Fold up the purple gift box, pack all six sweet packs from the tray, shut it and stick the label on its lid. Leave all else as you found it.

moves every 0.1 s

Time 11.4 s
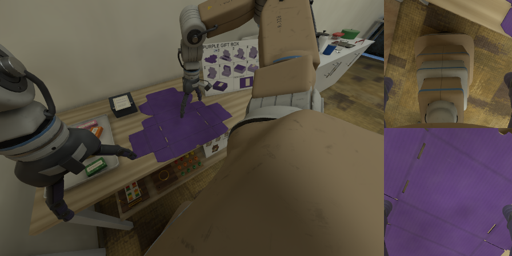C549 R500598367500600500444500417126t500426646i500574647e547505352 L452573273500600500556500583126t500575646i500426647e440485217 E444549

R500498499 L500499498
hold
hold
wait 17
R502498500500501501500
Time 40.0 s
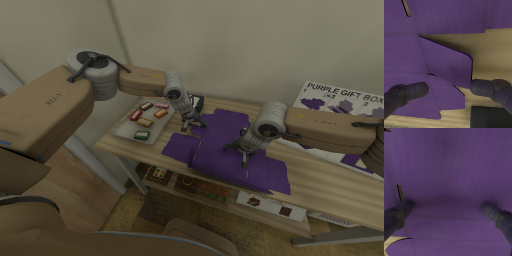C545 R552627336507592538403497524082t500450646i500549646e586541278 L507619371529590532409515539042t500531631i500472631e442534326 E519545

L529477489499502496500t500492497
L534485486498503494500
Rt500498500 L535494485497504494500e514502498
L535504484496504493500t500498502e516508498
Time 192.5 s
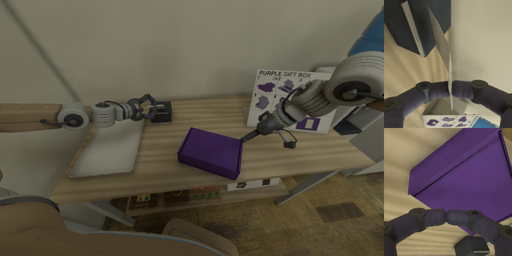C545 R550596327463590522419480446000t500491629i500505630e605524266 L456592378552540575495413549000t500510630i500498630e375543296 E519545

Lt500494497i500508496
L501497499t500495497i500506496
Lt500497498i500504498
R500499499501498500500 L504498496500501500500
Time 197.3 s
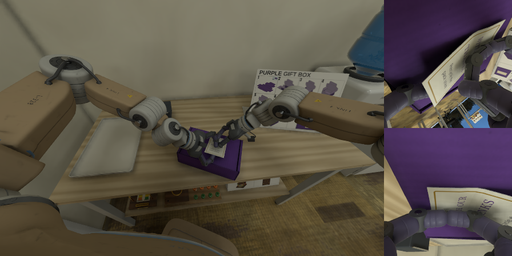C545 R526612340446582520467501406000t500492628i500504629e587538277 L523608324570568521528447580023t500519630i500479630e426536326 E519545

Li500495499
hold
L499498495i500497500
L497497490i500498500
L494497483i500499500
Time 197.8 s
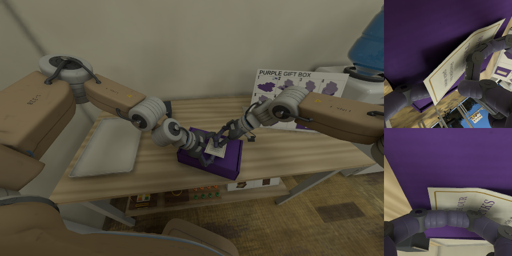C545 R526612340446582519467500406000t500493627i500504628e587538276 L523607323570568521528446580023t500518630i500479631e426536326 E519545

L489496477i500499500
L484495479t500508500i500492500
L480493489t500510500
R501509496 L477489498i500495500
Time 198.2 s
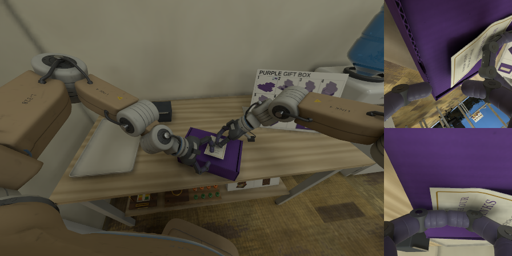C545 R526612341446582520467500406000t500493627i500504628e587539277 L517606316570568521528447580034t500524630i500474630e422535326 E519545

R499509490 L475487502
R496509482 L472485504
R493509475t500507498e512502496 L463480512e452488482
R492509472 L453475521e438487469
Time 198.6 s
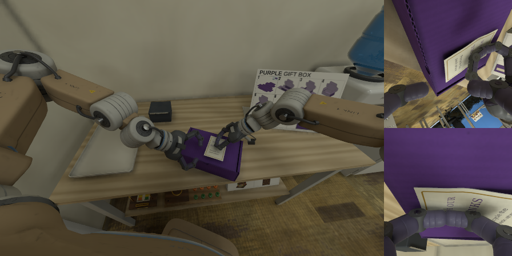C545 R525612336446582520466501406000t500492627i500502628e591538275 L504600318570568521528447580040t500528630i500472630e406531320 E519545

R492509473 L447472527
R492509474 L451474526
R492509474 L468482517
R493509474 L489493506
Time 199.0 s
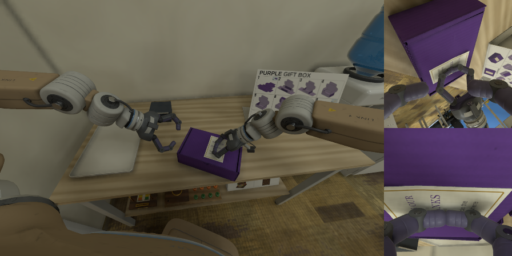C545 R522613329446582520466501406000t500492627i500502628e596538274 L487591328570568521528447580040t500528630i500472630e384531305 E519545

R494509475
R495507476
R496497482
R502484489498501500500i500491495
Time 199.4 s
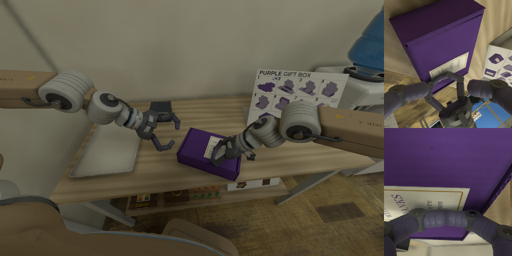C545 R519613320446582519466500406000t500492628i500503629e598538272 L486590328570568520528447580040t500528630i500472630e383530305 E519545

R520468497496508499500t500501499i500498497
R540457499493516497500t500489502i500513500
R551454499492520495500t500481501i500522500e521463481 L501498498
R550455499492520495500t500482501i500523501e516463481
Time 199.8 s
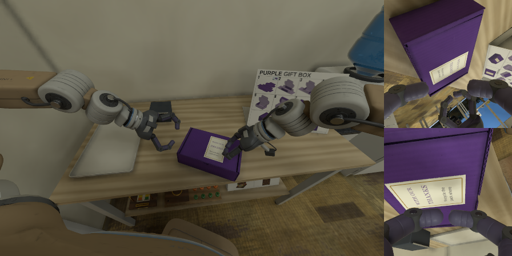C545 R533598319453585523449495414013t500483630i500512630e606527266 L486590328570568520528447580040t500528630i500472630e383530305 E519545

R531471499494512497500
R512488499497505499500
hold
hold
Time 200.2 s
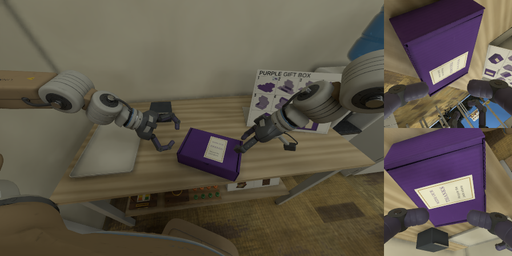C545 R541591320458588523439492421039t500472630i500528630e608521263 L486591328570568520528447580040t500528630i500472630e383531305 E519545

hold
hold
hold
hold
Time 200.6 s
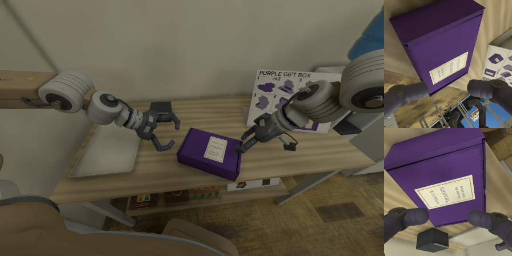C545 R541591320458588523439492421040t500472630i500528630e608521263 L486591328570568521528447580040t500528630i500472630e383531305 E519545

hold
hold
hold
hold
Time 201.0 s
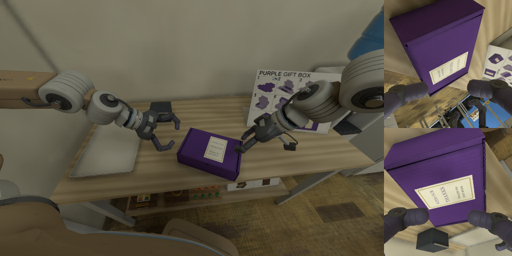C545 R541591320458588523439492421040t500472630i500528630e608521263 L486591328570568521528447580040t500528630i500472630e383531305 E519545

done
